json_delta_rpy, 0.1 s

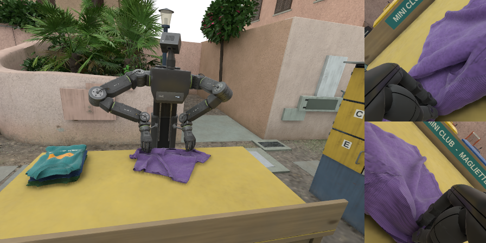R 392 -130 812, 13 2 -99, 98 14 13, 1, tips 13 29 105, 18 43 106, 1 42 107, -11 38 102, -23 40 92. L 385 108 806, 10 1 -99, -99 -11 -10, 0, tips 13 -32 105, 19 -43 106, 6 -42 106, -10 -38 102, -24 -40 92. Base. Camera 1341 -164 1329, -92 22 -32, 20 98 7

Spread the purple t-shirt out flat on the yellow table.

{"right": {"grip": 0.00}}
